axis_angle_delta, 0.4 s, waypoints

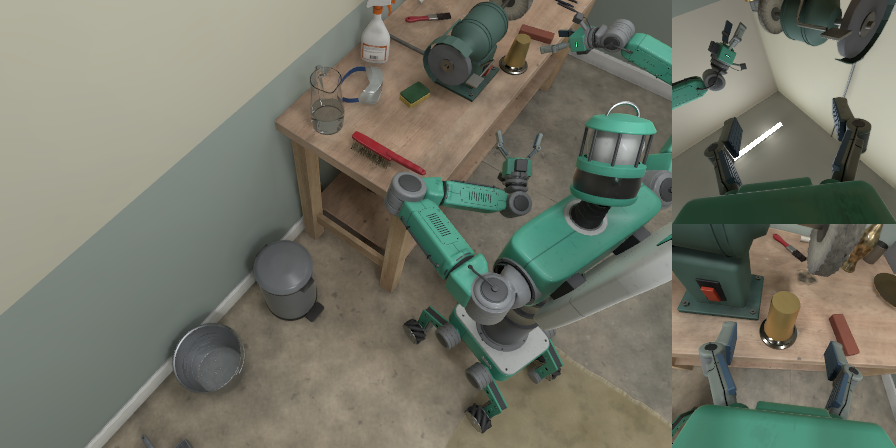R 613 -528 1047, 80 19 -57, 23 -97 0, 99. L 370 -147 1058, 72 -59 37, 64 77 0, 102. Base. Camera -116 793 2176, 41 -25 -88, -54 -84 -2

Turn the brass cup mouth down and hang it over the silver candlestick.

done
